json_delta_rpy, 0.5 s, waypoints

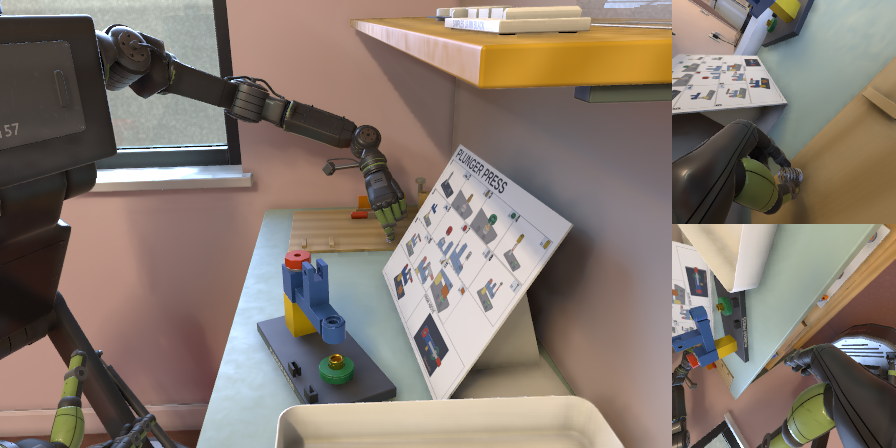R 417 -187 102, -41 90 17, 33 32 -89, 96, tips 15 -12 123, 21 106 124, 4 106 125, -13 107 122, -28 104 102. L 458 545 34, 29 11 -95, -49 87 -5, 6, tips 15 -31 124, 15 -60 126, 7 -44 64, -10 -41 57, -22 -41 51. Base. Camera 888 -500 504, -44 82 -37, 88 47 -3

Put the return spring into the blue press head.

{"right": {"position": {"x": 0.0, "y": 0.1, "z": 0.0}, "rotation": {"roll": -0.1, "pitch": 0.0, "yaw": 0.0}}, "left": {"position": {"x": 2.8, "y": -10.7, "z": 25.5}, "rotation": {"roll": -0.1, "pitch": 0.1, "yaw": 0.5}, "grip": 0.00, "thumb": {"thumb_x": 0.9, "thumb_y": -11.8, "thumb_z": -3.0}, "index": {"index_x": 2.3, "index_y": 11.5, "index_z": -3.4}, "middle": {"middle_x": 0.0, "middle_y": -1.0, "middle_z": -1.0}, "ring": {"ring_x": -0.4, "ring_y": -0.3, "ring_z": -0.2}, "little": {"little_x": 0.0, "little_y": -1.0, "little_z": -1.0}}, "base": {"forward": 0.0, "left": 0.1, "turn_left": 0.0}}
